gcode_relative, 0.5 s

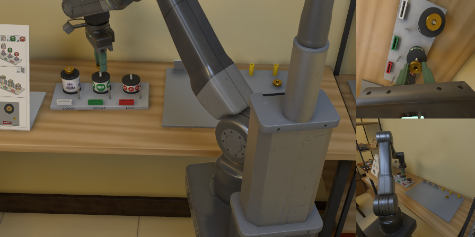R 567 332 105, -1 0 -100, 95 32 -1, 28. Base. Camera -807 298 975, 77 -12 -62, -14 -99 1

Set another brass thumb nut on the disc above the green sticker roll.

G91 G1 X1.4 Y1.6 Z0.2 A0.0 B0.0 C0.0 S0.2
